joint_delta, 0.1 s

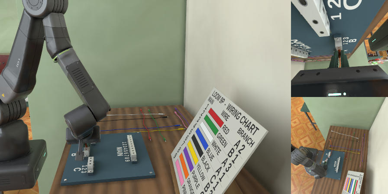R joints 31 40 105 44 70 -149, 352 -59 59, 1 75 -66, -100 1 0, 7. Torso joints 398. Base. Camera 428 -1018 479, 15 96 -25, 99 -16 -1

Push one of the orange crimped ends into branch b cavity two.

R496505503498486499493 B500500500
